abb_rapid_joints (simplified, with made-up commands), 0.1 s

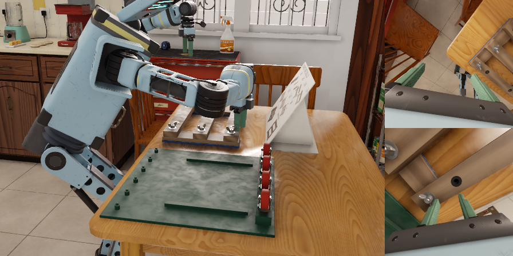R joints 106 43 -75 102 80 -96 -79, 520 -218 823, -1 0 -100, 69 72 0, 46. L joints 140 69 -84 109 104 -109 43, 449 377 1020, 0 0 -100, 0 -100 0, 110. Torso joints 339. Base. Camera -22 -1631 1338, 23 92 -33, 97 -24 2
T_ROB_R: MoveAbsJ [105.8,43.4,-75.5,102.3,79.9,-95.8,-79.4], v10, fine, tool0;
T_ROB_R: g_MoveTo 45.7;
T_ROB_L: MoveAbsJ [140.0,68.5,-84.3,108.6,103.8,-109.0,42.7], v10, fine, tool0;
T_ROB_L: g_MoveTo 110.0;
Set_torso [338.9];
Set_base [0.0,0.0,0.0];

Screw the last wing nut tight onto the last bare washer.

T_ROB_R: MoveAbsJ [105.3,46.7,-75.3,104.5,80.0,-95.1,-86.4], v150, fine, tool0;
T_ROB_R: g_MoveTo 45.9;
Set_base [0.0,0.1,0.0];
